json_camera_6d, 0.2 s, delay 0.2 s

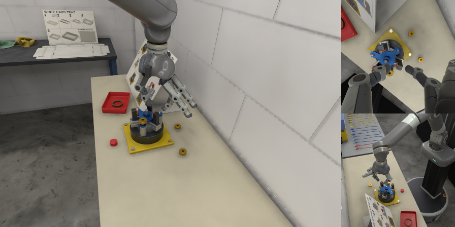R -49 -38 636, -6 81 59, 92 27 -27, 37, tips 0 -31 176, 30 124 157, 0 29 178, -30 124 157. Camera 523, 7 -80 -60
{"arm": {"position": [-0.049, -0.038, 0.636], "rotation": [0.379, -0.529, 0.760, 0.924, 0.268, -0.274], "gripper": 0.037, "thumb": [0.000, -0.031, 0.176], "index": [0.030, 0.124, 0.157], "middle": [0.000, 0.029, 0.178], "ring": [-0.030, 0.124, 0.157]}}

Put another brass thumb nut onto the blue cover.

{"arm": {"position": [0.008, -0.026, 0.703], "rotation": [0.646, -0.422, 0.636, 0.762, 0.415, -0.498], "gripper": 0.038, "thumb": [0.000, -0.032, 0.176], "index": [0.030, 0.124, 0.157], "middle": [0.000, 0.029, 0.178], "ring": [-0.030, 0.124, 0.157]}}
